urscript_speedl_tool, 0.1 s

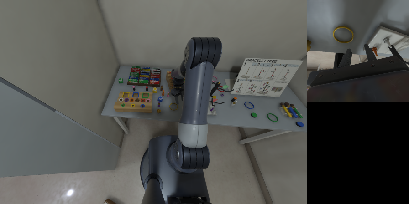R 208 666 436, 23 90 -36, 86 -1 51, 42. Base. Camera 742, 0 84 54, 100 0 0

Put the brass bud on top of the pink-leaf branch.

speedl(in_tool([0.030, -0.221, -0.034, -0.01, 0.55, 0.19]), a=5)
rq_move(158)
set_base([0.000, 0.000, 0.00])
